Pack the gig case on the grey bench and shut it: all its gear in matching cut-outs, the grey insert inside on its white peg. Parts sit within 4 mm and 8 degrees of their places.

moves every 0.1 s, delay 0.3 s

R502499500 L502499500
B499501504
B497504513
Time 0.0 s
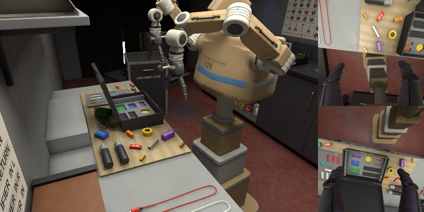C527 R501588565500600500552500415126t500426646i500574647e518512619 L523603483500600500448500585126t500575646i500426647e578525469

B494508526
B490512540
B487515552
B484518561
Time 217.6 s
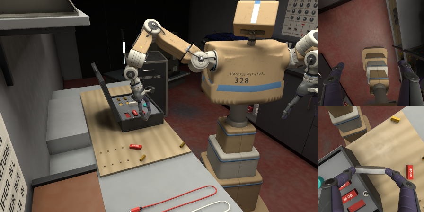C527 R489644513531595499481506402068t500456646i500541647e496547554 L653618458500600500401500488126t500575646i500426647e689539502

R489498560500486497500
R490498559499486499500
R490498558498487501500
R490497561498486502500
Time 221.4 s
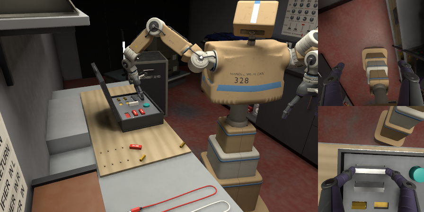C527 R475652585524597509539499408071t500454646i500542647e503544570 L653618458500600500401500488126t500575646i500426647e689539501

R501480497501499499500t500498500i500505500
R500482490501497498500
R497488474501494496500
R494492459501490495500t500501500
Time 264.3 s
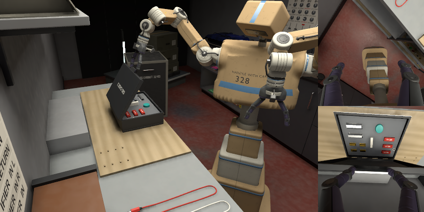C527 R475601561467593486539500408074t500455646i500546647e535538613 L614618449500600500408500539126t500575646i500426647e666539469

R530544515503500494500
R526547513502501494500
R522548511502501495500
R517549509503500495500
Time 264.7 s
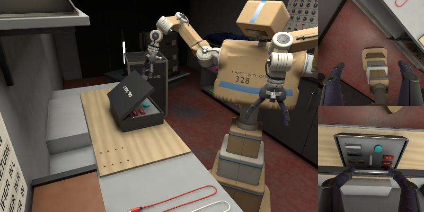C527 R489617567474596489539500408074t500455646i500546647e537546621 L614618449500600500408500539126t500575646i500426647e666539469

R512542507502500496500
R508533505502500497500
R505522504501500498500
R504515504501500498500
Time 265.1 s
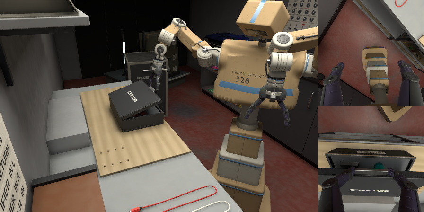C527 R496635570480597491539499408074t500456646i500546647e534553623 L614618449500600500408500539126t500575646i500426647e666539469

R503509503
R503504503
R502501503
hold
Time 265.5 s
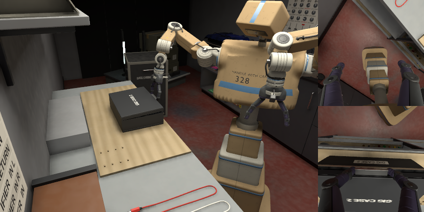C527 R498647571483598492539499408074t500456646i500546647e530557623 L613618449500600500408500539126t500575646i500426647e666539469

hold
R502499503t500512499i500476497
Rt500504500i500492500
Rt500499500i500501500
R502497503t500497500i500503500
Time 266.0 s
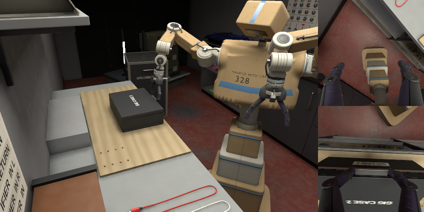C527 R498648571483598492539499408074t500456646i500546647e529558622 L614618448500600500408500539126t500575646i500426647e667539469

R502491502t500494500i500504500
R502482501t500482500i500515500
R501470500501500497500t500473499i500525499
R501460501501500494500t500477500i500520500
R505453502500500494500t500488500i500512499
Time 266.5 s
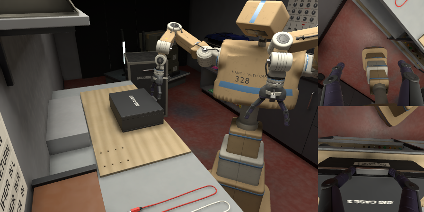C527 R498646572483598492539499408083t500451646i500551647e531556623 L614618449500600500408500539126t500575646i500426647e666539469

R511449503500500496500t500497500i500502500
R515455505500500500500t500499500
R516464506500500504500t500499499
R513476506499500504500
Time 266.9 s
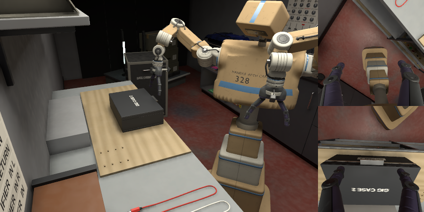C527 R499630572490599493538498408126t500426647i500574647e537548622 L613618448500600500408500539126t500575646i500426647e666539469

R509485505499500503500
R505492502500500502500
hold
R502497501
